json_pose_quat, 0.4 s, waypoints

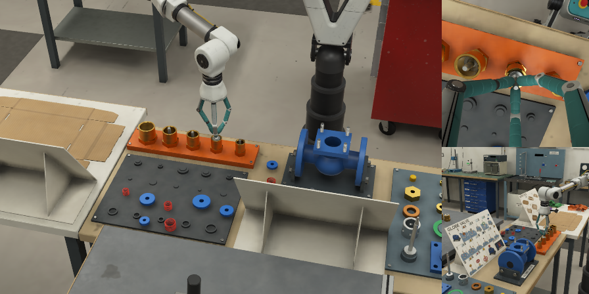R 384 -321 91, -3 1 -100, 27 96 1, 4, tips 0 -7 199, 8 4 199, -8 4 199. Base. Camera 2001 115 1445, -74 -19 -65, -24 97 -2
{"arm": {"position": [0.384, -0.321, 0.091], "rotation": [0.016, -0.134, -0.991, -0.005], "gripper": 0.004, "thumb": [0.000, -0.007, 0.199], "index": [0.008, 0.004, 0.199], "middle": [-0.008, 0.004, 0.199]}, "base": [0.000, 0.000, 0.000]}

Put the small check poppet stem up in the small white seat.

{"arm": {"position": [0.384, -0.321, 0.075], "rotation": [0.015, -0.134, -0.991, -0.006], "gripper": 0.000, "thumb": [0.000, 0.000, 0.196], "index": [-0.004, -0.002, 0.194], "middle": [0.003, -0.001, 0.195]}}
